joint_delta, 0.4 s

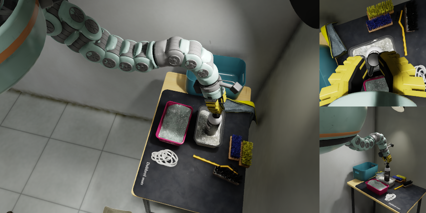R joints 35 15 2 16 -5 -28 -163, 639 -334 230, 25 -35 -90, -81 -59 0, 19. Torso joints 721. Camera 233 -623 965, 27 45 -85, 86 -51 0

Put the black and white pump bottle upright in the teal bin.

R494484499515497496507533
